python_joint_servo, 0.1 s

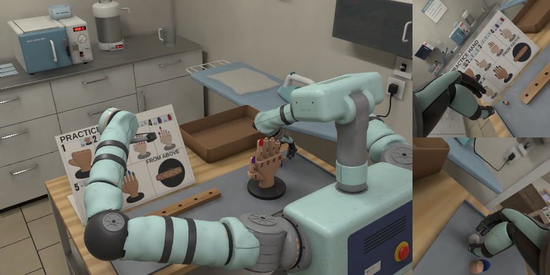R joints 108 44 -120 67 130 -105 172, 599 -308 31, -1 0 -100, -19 -98 0, 28, tips 12 19 105, 18 59 105, 3 60 105. L joints 91 97 -58 104 118 -85 54, 524 362 270, 0 -1 -100, -100 8 0, 28, tips 12 -19 105, 17 -60 105, 4 -60 105. Torso joints 202. Base. Camera -397 649 881, 75 -45 -49, -53 -85 -3
right.servo_j([1.889, 0.771, -2.103, 1.161, 2.277, -1.832, 3.006])
right.gripper.move(0.028)
right.move_thumb(0.012, 0.019, 0.105)
right.move_index(0.018, 0.059, 0.105)
right.move_middle(0.003, 0.060, 0.105)
left.servo_j([1.594, 1.690, -1.012, 1.813, 2.052, -1.491, 0.934])
left.gripper.move(0.028)
left.move_thumb(0.012, -0.019, 0.105)
left.move_index(0.017, -0.060, 0.105)
left.move_middle(0.004, -0.060, 0.105)
torso.move(0.202)
base.move(0.000, 0.000, 0.000)

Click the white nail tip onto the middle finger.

right.servo_j([1.879, 0.768, -2.103, 1.165, 2.264, -1.817, 3.011])
left.servo_j([1.594, 1.692, -1.012, 1.814, 2.052, -1.490, 0.934])
left.gripper.move(0.029)
